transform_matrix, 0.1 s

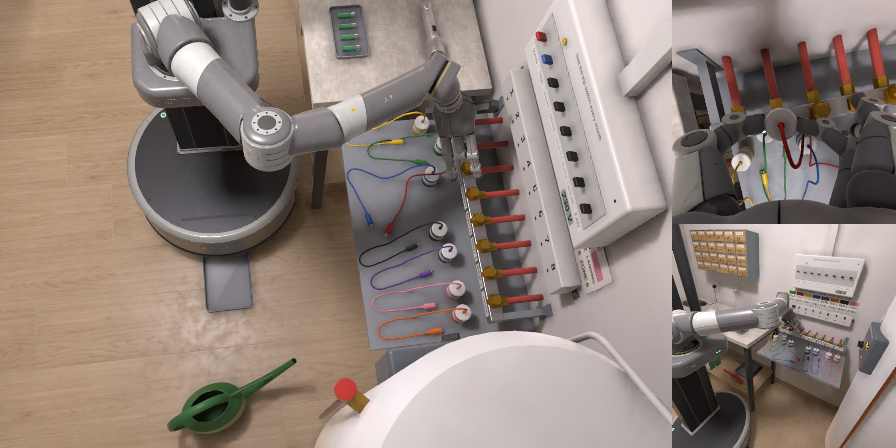R 299 686 143, 15 43 -89, 97 -25 4, 33, tips 0 -34 158, 30 95 176, 0 23 159, -30 95 176. Base. Camera 955 191 1597, -30 9 -95, 11 99 6
matrix: 0.201 0.969 0.145 0.299 0.867 -0.245 0.434 0.686 0.456 0.039 -0.889 0.143; gripper: 0.033; thumb: 0.000 -0.034 0.158; index: 0.030 0.095 0.176; middle: 0.000 0.023 0.159; ring: -0.030 0.095 0.176
base: 0.000 0.000 0.000

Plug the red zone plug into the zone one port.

matrix: 0.202 0.969 0.142 0.299 0.867 -0.245 0.434 0.686 0.455 0.035 -0.890 0.141; gripper: 0.035; thumb: 0.000 -0.036 0.158; middle: 0.000 0.024 0.159; ring: -0.030 0.095 0.177
